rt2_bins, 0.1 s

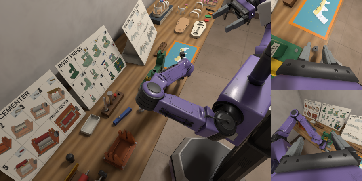R 291 -89 1206, 48 74 -46, 86 -51 6, 94. L 416 -76 825, 31 -55 -78, -87 -49 0, 41. Base. Camera 51 756 1649, 43 -50 -75, -75 -66 0

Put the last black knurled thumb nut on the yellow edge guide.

0 128 128 128 128 128 128 0 128 128 128 128 128 128 145 128 128 128
